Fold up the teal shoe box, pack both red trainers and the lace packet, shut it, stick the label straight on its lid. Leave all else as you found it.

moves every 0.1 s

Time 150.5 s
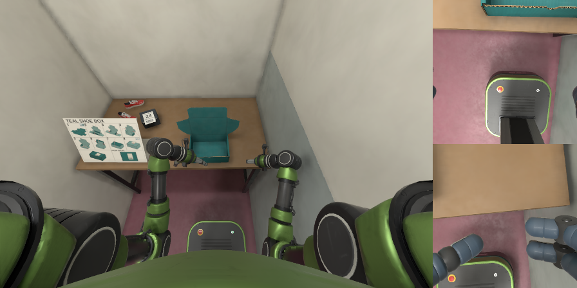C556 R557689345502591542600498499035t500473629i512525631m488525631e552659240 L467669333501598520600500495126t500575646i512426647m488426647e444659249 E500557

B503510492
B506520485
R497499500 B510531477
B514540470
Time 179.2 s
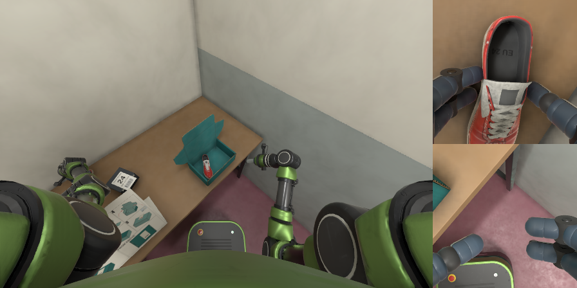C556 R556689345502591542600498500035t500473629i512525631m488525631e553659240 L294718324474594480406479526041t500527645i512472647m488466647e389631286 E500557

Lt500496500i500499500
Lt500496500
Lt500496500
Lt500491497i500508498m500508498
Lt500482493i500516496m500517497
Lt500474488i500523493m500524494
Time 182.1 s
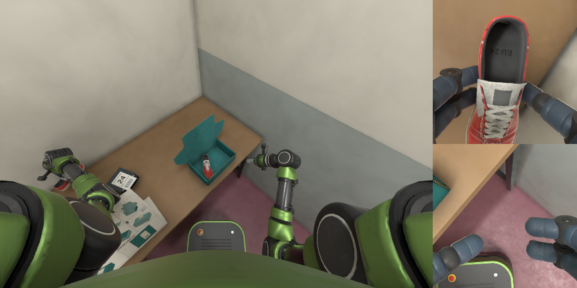C556 R556689345502591542600498500035t500473629i512525631m488525631e553659240 L294697324474594480406479526031t500519644i512472647m488470646e396639281 E500557

L541488531497485499500
L559482545496480499500
L567479550495479500500
L569476551495481500500
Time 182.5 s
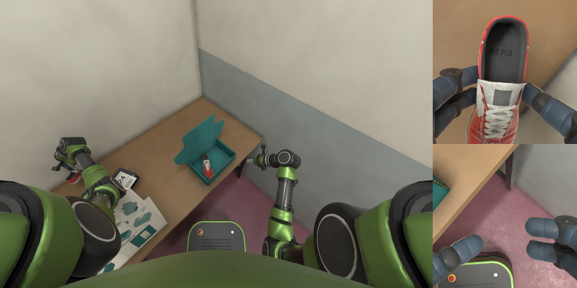C556 R556689345502591542600498500035t500473629i512525631m488525631e553659241 L308694335479594473402481511031t500519644i512472647m488470646e400638289 E500557

L570475550495483500500
L571473547496487499500
L572472546497490499500
L573471543498495499500
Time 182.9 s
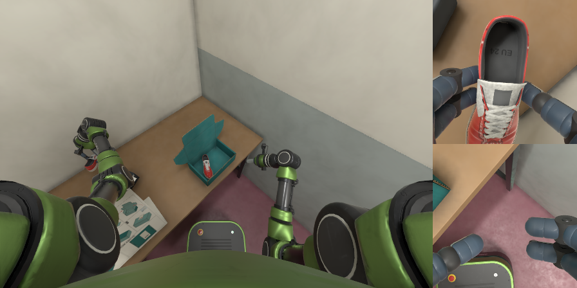C556 R556689345502591542600498500035t500473629i512525631m488525631e553659240 L329686350483592466402481497031t500519644i512472647m488470646e407635299 E500557

L575470540498498499500
L577469536499502499500
L579470531499506499500t500479491i500527490
L581471525500509500500
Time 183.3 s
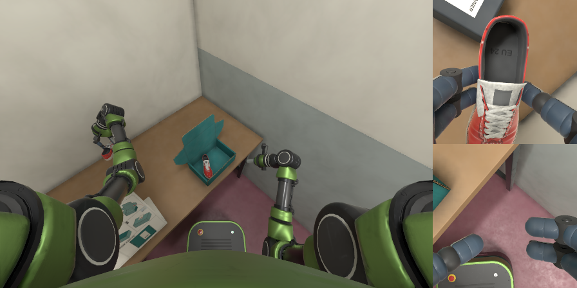C556 R556689345502591542600498500035t500473629i512525631m488525631e552659240 L352677362483592465402481497031t500519644i512472647m488470646e416635304 E500557

L583473518501512500500
L585475510502514500500
L586478502503515500500
L584483494503514500500
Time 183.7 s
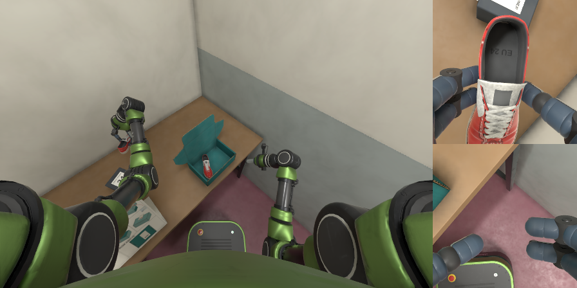C556 R556689345502591542600498500035t500473629i512525631m488525631e552659240 L377670367478593469403480510031t500520644i512472647m488470646e429641301 E500557

L581488488503513500500
L575493483503510500500
L569496480503509499500
L561499478502506499500
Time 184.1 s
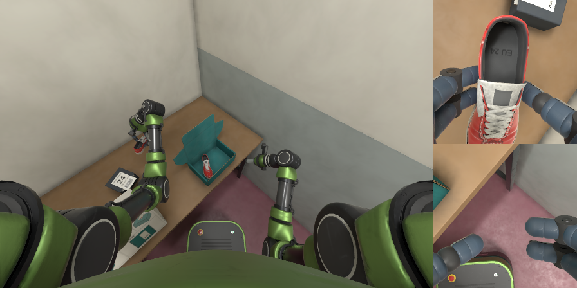C556 R556689345502591542600498500035t500473629i512525631m488525631e552659240 L401667363474593476405479522031t500520644i512472647m488470646e439648292 E500557

L556501478502505499500
L550503479
L546504479502502499500
L541504480
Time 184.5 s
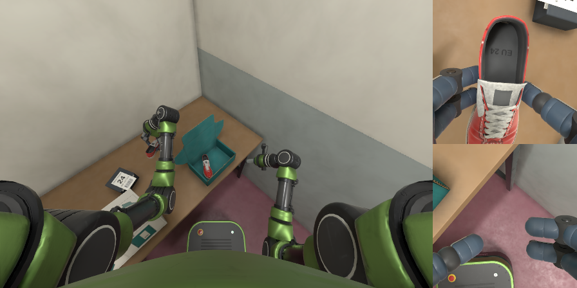C556 R556689345502591542600498500035t500473629i512525631m488525631e552659240 L417668357474594479406479526031t500520644i512472647m488470646e445652284 E500557

L536504482502501499500
L525503487
L514501492500501500500
hold
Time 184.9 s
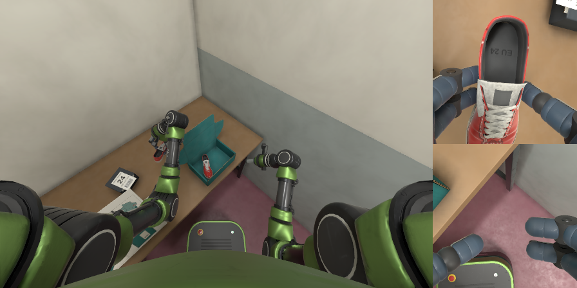C556 R556689345502591542600498500035t500473629i512525631m488525631e552659240 L426669353474595481406479526031t500520644i512472647m488470646e447653280 E500557

hold
hold
Lt500479492m500522493
L500499499
hold
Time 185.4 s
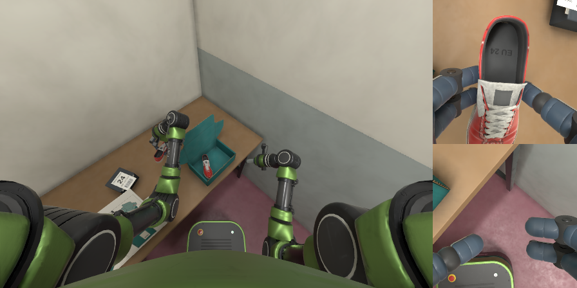C556 R556689345502591542600498500035t500473629i512525631m488525631e552659240 L427669352473594480406479527031t500520644i512472647m488470646e448653280 E500557

hold
L500500499
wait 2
B496501500
B485503500
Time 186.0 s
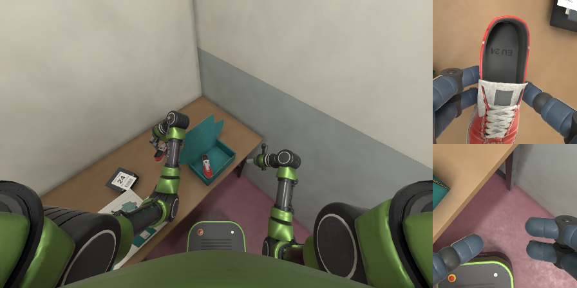C557 R556690345502591542600498500035t500473629i512525631m488525631e552659240 L427670352473594480406479527031t500520644i512473647m488470646e448653279 E500557

L499499498 B470506500
B455509500
B446511500
B444512500
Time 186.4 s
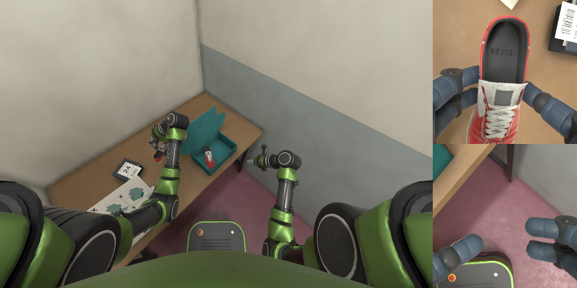C556 R556689344502591542600498500035t500473629i512525631m488525631e552659242 L427669351473594480406479527031t500520644i512473647m488470646e448654281 E500557

B448511500
B458509500
B473506500
hold
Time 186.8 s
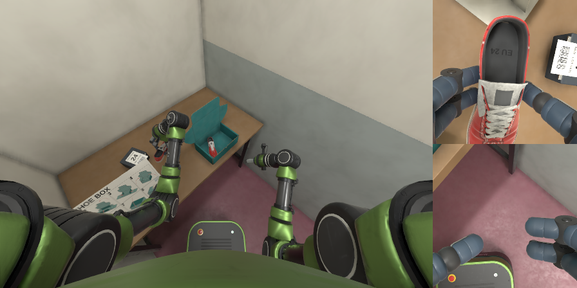C556 R556689347502590543600498500035t500473629i512525631m488525631e553659244 L427669354474595481406479526031t500520644i512473647m488470646e448653283 E500557

hold
hold
hold
hold
